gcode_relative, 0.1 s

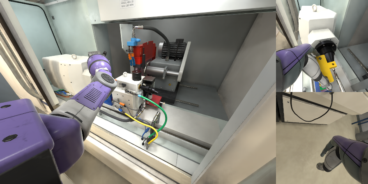R 60 -372 640, -48 4 -88, 68 -62 -39, 13, tips 14 27 125, 15 67 125, 6 43 74, -10 40 66. L 488 726 1170, 53 -2 -85, 19 -97 13, 62, tips 15 7 125, 15 -95 126, 6 -45 63, -10 -43 56. Base. Head 37 31. Camera 76 54 1456, 68 52 -52, 60 -80 0

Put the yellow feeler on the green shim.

T1 G91 G1 X0.0 Y0.0 Z0.0 A0.0 B0.0 C0.0 S12.8
T2 G91 G1 X-0.3 Y-0.2 Z-4.8 A0.0 B0.0 C0.0 S46.3
